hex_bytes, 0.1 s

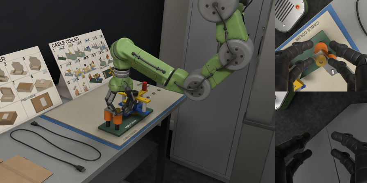R 554 577 1801, -1 100 -1, -29 0 96, 36, tips 18 -26 147, 18 26 147, -18 26 147, -18 -26 147. L -32 611 1172, 0 100 0, -94 0 -34, 27, tips 19 21 146, 18 -21 146, -18 -22 146, -18 22 147. Base. Camera 737, 3 41 91, 100 -7 0

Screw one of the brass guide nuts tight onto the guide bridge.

800800800800800800B6F8008008008008008008008008008008008007F97D180C8027F355DC9C800800800800800800800800800800800800800800800
